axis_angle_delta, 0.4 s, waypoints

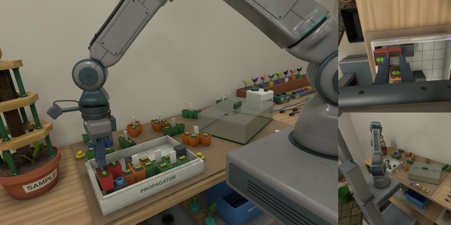R 372 460 914, 1 8 -100, 100 -1 1, 17. Camera -148 527 1206, 83 -45 -34, -50 -86 -7

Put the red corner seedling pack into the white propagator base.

position: -0.1 0.0 -3.8; rotation: -0.65 0.57 -0.51 0.1; gripper: 1.5
